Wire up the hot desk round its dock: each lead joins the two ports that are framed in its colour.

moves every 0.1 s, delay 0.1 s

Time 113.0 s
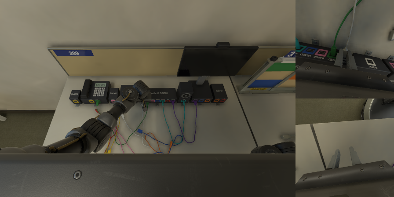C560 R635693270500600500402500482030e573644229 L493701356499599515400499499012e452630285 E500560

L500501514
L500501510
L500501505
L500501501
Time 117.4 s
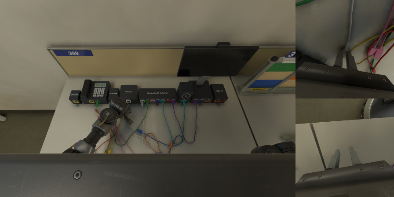C560 R635693269500600500402500482030e573643227 L462707334491599515412499453012e432642257 E500560

L501475501500502500500
L504464503501512500500
L509462505501524500500
L518475515501531500500
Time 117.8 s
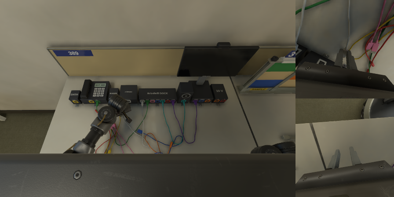C560 R635693269500600500402500482030e573643227 L463696334493598517407500464012e434642255 E500560

L523494524500530500500
L518509530500520500500
L508517530
L501519522500502500500
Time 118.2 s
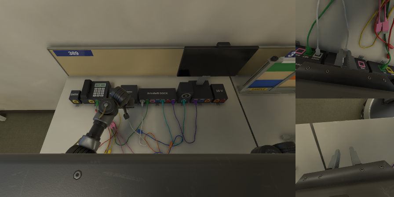C560 R635693269500600500402500482030e573643227 L470695344499598518400500498012e439640266 E500560

L499516513
L499509506
L500503502
hold
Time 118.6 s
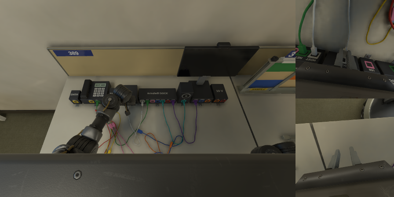C560 R635693269500600500402500482030e573643227 L470700350500598518400500499012e439638270 E500560

hold
L499500502
L499500504500499500500
L500500505
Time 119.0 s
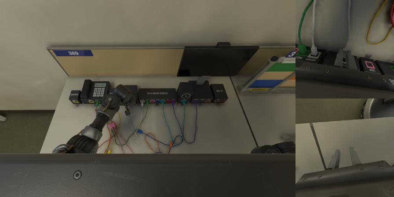C560 R635693269500600500402500482030e573643227 L470700350500598518400500499012e439638271 E500560

L500500505
L500499506
L500499508
L500500511
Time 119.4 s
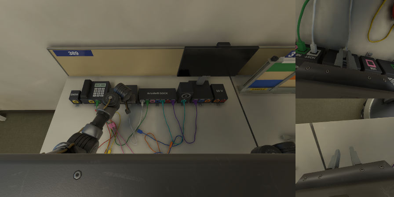C560 R635693269500600500402500482030e573643228 L470700352499598518400500498012e440637273 E500560

L500500513e499494513
L500501516
L500501516
L500501516
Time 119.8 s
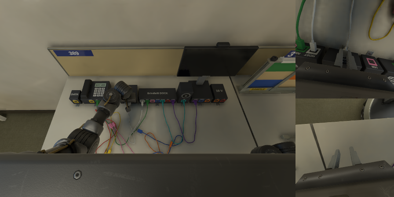C560 R635693270500600500402500482030e573644229 L470700355499599516400499498012e440636278 E500560

L500501515
L500501510
L500501505
L500501501
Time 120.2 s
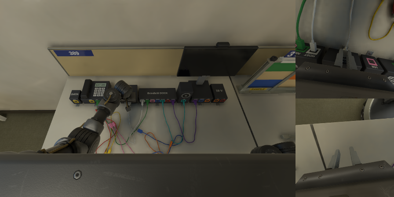C560 R635693270500600500402500482030e573644229 L470700355499599516400499498012e440636276 E500560

L500501499
L500501499
hold
hold
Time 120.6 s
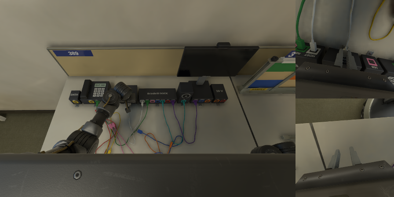C560 R635693269500600500402500482030e573643227 L470700354499598518400500498012e439637274 E500560

hold
L500500499500500500510
L500500499500500500508
hold
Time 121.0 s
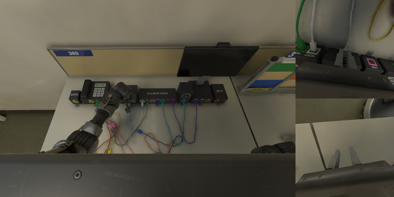C560 R635693269500600500402500482030e573643227 L470700353499598518400500498018e439637273 E500560

hold
L500500500
Le505502497
Le510503494
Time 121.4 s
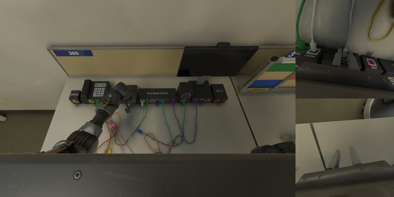C560 R635693269500600500402500482030e573644227 L470700353499598518400500498020e440637273 E500560

Le512503493
L501499500500500500500e512502494
L500500500e511501495
R499499500 L500500499500500500510e511501496
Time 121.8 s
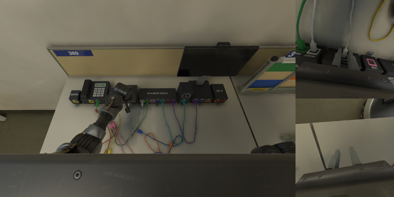C560 R635693269500600500402500482030e573643227 L470700353500598518400500498020e445638271 E500560

R489497501500498500500 L497491496e504502494
R475495501501496500500 L495478492
R460494507501491500500e482497479 L481475481500501500500
R448494514501487501500e481496476 L464482469499501500500
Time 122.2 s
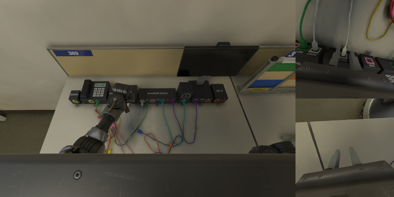C560 R628691269500600500402500478030e568643222 L468694351500598518400500498030e443639265 E500560

R443496522502484501500e484496480 L453490463498501500500
R443498528502482501500 L452495462497502500500
R443500529502480501500 L452499461497503501500
R442501526503478502500 L453501460497503501500
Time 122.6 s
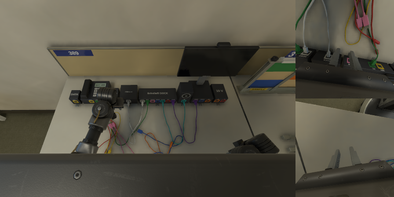C560 R606690279500600502411500455030e565641214 L451690336501599515400501501030e438643249 E500560

R439500518503477503500 L453501461497502501500
R437499511503476502500 L453501461497502500500
R436500504502475502500 L453502461497503500500
R435500498502474503500 L454502460497503501500
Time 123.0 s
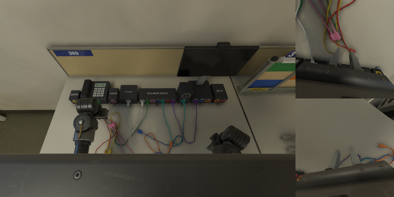C560 R580690285496600505430500428030e563639208 L431690319502599512400501505030e441644235 E500560

R437500493502475503500 L455501461497503501500
R436500489502475503500 L454501461496503501500
R436500488501475504500 L453502461496503501500
R436500488501475504500 L453502462497503501500
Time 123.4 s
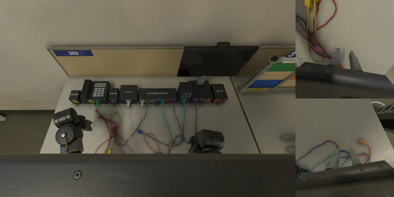C560 R553690282491600504460500408030e568637203 L412691303501600507400501509030e446643230 E500560

R437500488501476503500 L454502462497503501500
R437500487501477503500 L453502461497503501500
R437501487500479503500 L454502461497502501500e493501502
R436502488500481503500 L454501461497502501500
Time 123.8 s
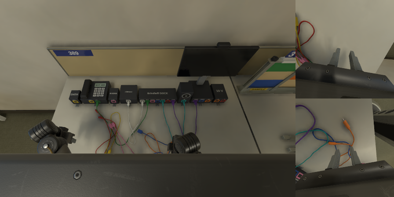C560 R527690276486599501492500400030e573640209 L393691287501600504401501513030e448643231 E500560

R440509491500484503500 L454501462497502501500
R446517495499486502500 L456502465
R459519499499490502500 L465502472499501501500
R472516501500494501500 L475501480499501501500
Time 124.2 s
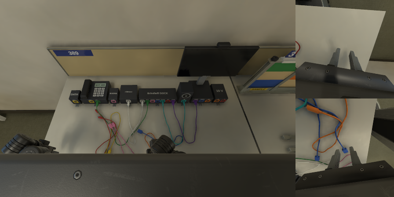C560 R504694272484599497515500401030e567642220 L375692271501600501401500516030e443644234 E500560

R486510501 L487500489
L495499496
hold
R500500500
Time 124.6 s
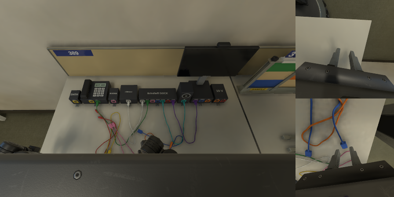C560 R498698273483599497518500402030e565643222 L370692267500600501401500517030e440644235 E500560

hold
R499504500501498494500
R500508501502496486500
R502513502504495479500
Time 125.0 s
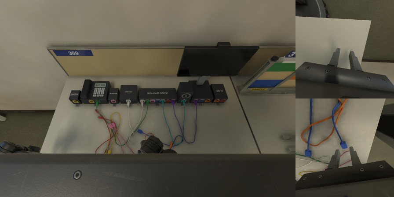C560 R498699273489599498520500402030e567644232 L370692268500600500401500516030e440644235 E500560

R502515502505494476500
R502516502504496482500
R501515501
R501511499
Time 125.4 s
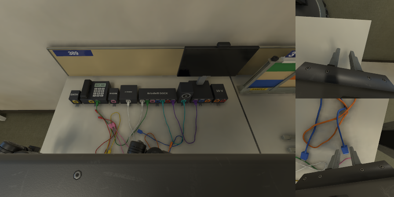C560 R499705273516599504526500403030e563643247 L370692267500600500401500516030e441644234 E500560

R501505499500500501470
R500501500
R500500501500500500500
hold
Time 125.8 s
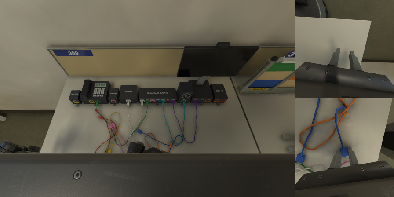C560 R498707273516599504526500403019e563643247 L370692267500600500401500516030e440644234 E500560

hold
hold
R501487503499500506500
R505475507497500513500
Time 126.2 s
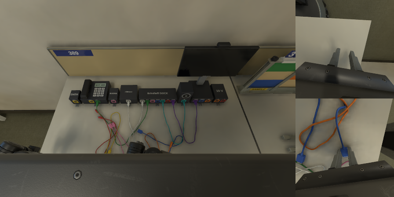C560 R498707273515599504526500403019e564644246 L370692267500600500401500516030e440644235 E500560

R518471510496504516500
R533473513497508516500
R544477514498511515500e504494437
R552482514499514514500e486489435
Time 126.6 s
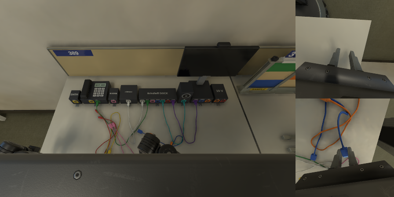C560 R507695278493600498519500402019e569643224 L370692267500600500401500516030e440644234 E500560

R556488512500517508500
R557493510500518502500
R558496509500520499500
R559498507500521499500e489494485
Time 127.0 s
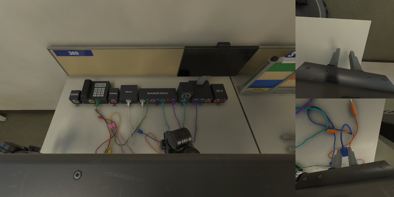C560 R530690283481598501495500400019e560639207 L370692268500600500401500516030e441644235 E500560

R559499506500522499500e486495491
R559499505500523499500e485498499
R559500504500524499500e494502506
R558500505500524499500e502505512
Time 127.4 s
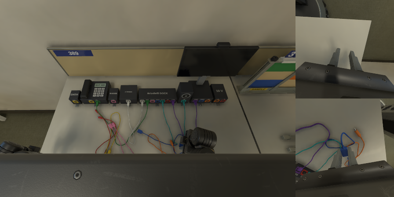C560 R554690286483598506464500407019e553638206 L370692267500600500401500516030e440644235 E500560

R559500505500524499500e508506517
R559500505500524499500e509507521
R559499506500524499500e509508525
R556499510499524499500e512509528
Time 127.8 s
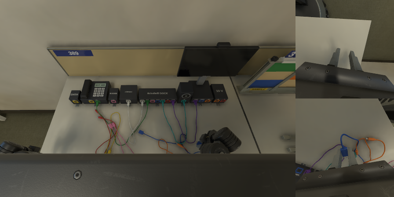C560 R577690288486598512434500425019e554640215 L370692267500600500401500516030e440644234 E500560

R552500520499524499500e519509534
R543500532499524500500e523508539
R526500545500523500500e525506538
R509501553500522499500
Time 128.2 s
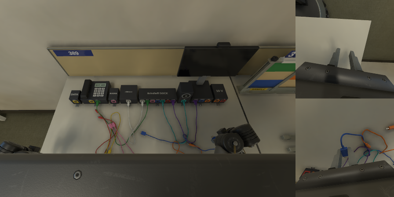C560 R597689298491598515413499451019e562644231 L370692267500600500401500516030e440644235 E500560

R497500557500520499500
R492500556501519500500
R490500556501517500500
R490501556500516500500
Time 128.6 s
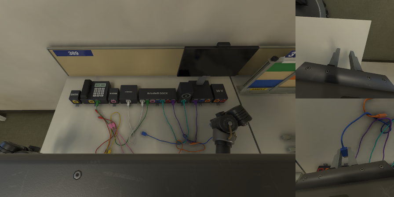C560 R596690321496598517402500478019e570644247 L370692267500600500401500516030e440644235 E500560

R492504553500514500500
R494509548501511500500
R496515541501507500500
R497521534
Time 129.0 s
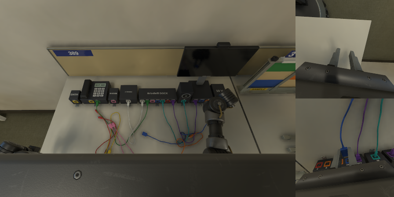C560 R593693342499598517400500496019e565639267 L370692267500600500401500516030e440644234 E500560

R498521523500501500500
R499518514
R500511506e492495510
hold
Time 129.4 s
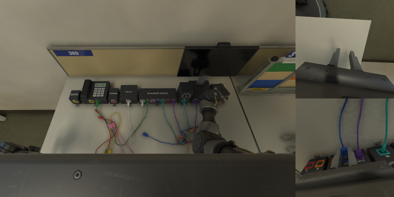C560 R592701351500599517400500498019e560636276 L370692267500600500401500516030e440644234 E500560

hold
hold
hold
hold
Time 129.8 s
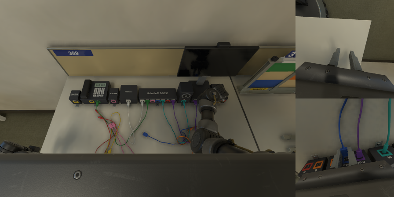C560 R592701352500598517400500498019e560635276 L370692267500600500401500516030e441644234 E500560

hold
hold
R501500502501500500500
R501501505502500500500
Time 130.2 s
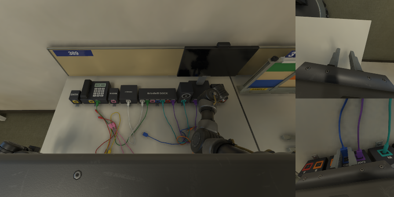C560 R592701351500598518400500498019e560635277 L370692267500600500401500516030e440644234 E500560

R501501506
R500500505
R500499507
R500499509
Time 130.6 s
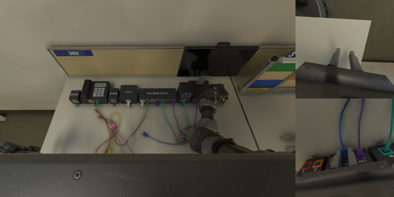C560 R592701354500598519400500498019e559634278 L370692267500600500401500516030e440644234 E500560

R500500511
R500500514
R501500516
R501500518
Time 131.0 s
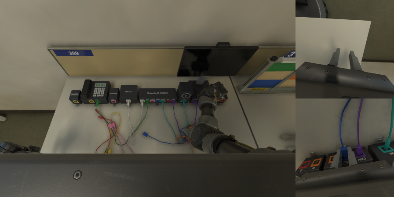C560 R592701357499598518400500499019e561633283 L370692268500600501401500516030e441644236 E500560

R501500515
R501500513502499499500 L500501501
R501500509
R501500504
